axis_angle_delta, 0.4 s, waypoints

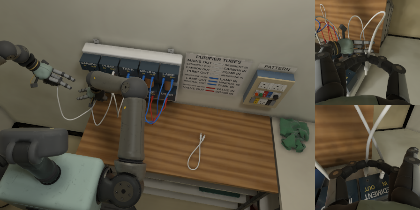R 601 98 208, 19 25 -95, -5 97 24, 1, tips 0 -12 130, 23 95 136, 0 7 132, -23 98 133. L 535 232 391, 8 -43 -90, 8 90 -42, 0, tips 0 11 129, 23 -82 143, 0 -7 132, -23 -82 143. Base. Camera -130 -362 1329, 56 8 -83, 16 -99 2

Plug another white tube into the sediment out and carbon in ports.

right position: 1.0 0.0 0.0; rotation: -0.28 -0.20 0.94 4.3; gripper: 0.0; thumb: 0.0 0.5 -0.3; index: 0.0 0.3 -0.2; middle: 0.0 -0.7 -0.4; ring: 0.0 0.0 0.0
left position: 0.1 0.0 0.0; gripper: 0.0; thumb: 0.0 -1.0 -0.7; index: 0.0 0.3 0.2; middle: 0.0 1.7 -1.2; ring: 0.0 0.3 0.2
base: 0.0 0.0 0.0
